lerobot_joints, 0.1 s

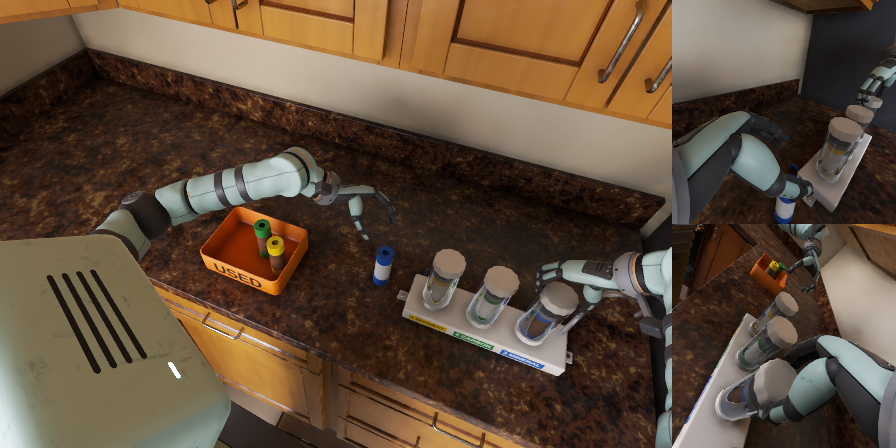R joints 82 75 -68 59 161 -100 -41, 555 -401 179, 0 0 -100, 28 96 0, 52, tips 11 7 104, 18 72 105, 3 72 106. L joints 72 37 -48 87 99 -55 66, 552 -67 185, -28 -71 -65, -93 37 0, 56, tips 13 -5 105, 18 -74 105, 4 -73 105. Torso joints 273. Base. Camera 78 -210 777, 57 29 -77, 46 -89 1
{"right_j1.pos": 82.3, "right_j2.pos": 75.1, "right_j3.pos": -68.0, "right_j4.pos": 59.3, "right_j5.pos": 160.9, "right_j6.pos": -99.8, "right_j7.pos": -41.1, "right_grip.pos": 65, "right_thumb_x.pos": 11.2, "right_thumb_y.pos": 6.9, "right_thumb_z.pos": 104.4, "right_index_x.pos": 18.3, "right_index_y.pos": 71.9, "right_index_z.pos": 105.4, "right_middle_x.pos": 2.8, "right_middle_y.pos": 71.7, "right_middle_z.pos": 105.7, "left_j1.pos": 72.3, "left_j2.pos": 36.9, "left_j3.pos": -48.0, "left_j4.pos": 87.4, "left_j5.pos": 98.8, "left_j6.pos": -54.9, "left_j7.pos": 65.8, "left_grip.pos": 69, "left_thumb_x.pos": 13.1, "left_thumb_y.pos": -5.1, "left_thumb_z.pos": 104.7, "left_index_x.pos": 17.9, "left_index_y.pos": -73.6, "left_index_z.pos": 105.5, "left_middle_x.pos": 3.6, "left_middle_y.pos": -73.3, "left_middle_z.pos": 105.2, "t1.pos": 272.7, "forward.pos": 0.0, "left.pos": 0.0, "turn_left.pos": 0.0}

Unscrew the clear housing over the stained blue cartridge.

{"right_j1.pos": 77.3, "right_j2.pos": 77.4, "right_j3.pos": -61.5, "right_j4.pos": 65.2, "right_j5.pos": 153.4, "right_j6.pos": -93.1, "right_j7.pos": -33.4, "right_grip.pos": 67, "right_thumb_x.pos": 11.6, "right_thumb_y.pos": 5.9, "right_thumb_z.pos": 104.4, "right_index_x.pos": 18.2, "right_index_y.pos": 73.4, "right_index_z.pos": 105.4, "right_middle_x.pos": 2.8, "right_middle_y.pos": 73.2, "right_middle_z.pos": 105.7, "left_j1.pos": 72.1, "left_j2.pos": 36.8, "left_j3.pos": -48.1, "left_j4.pos": 87.4, "left_j5.pos": 98.7, "left_j6.pos": -54.8, "left_j7.pos": 65.7, "left_grip.pos": 69, "left_thumb_x.pos": 13.1, "left_thumb_y.pos": -5.2, "left_thumb_z.pos": 104.7, "left_index_x.pos": 17.9, "left_index_y.pos": -73.8, "left_index_z.pos": 105.5, "left_middle_x.pos": 3.7, "left_middle_y.pos": -73.5, "left_middle_z.pos": 105.3, "t1.pos": 274.2, "forward.pos": 0.1, "left.pos": 0.0, "turn_left.pos": 0.0}
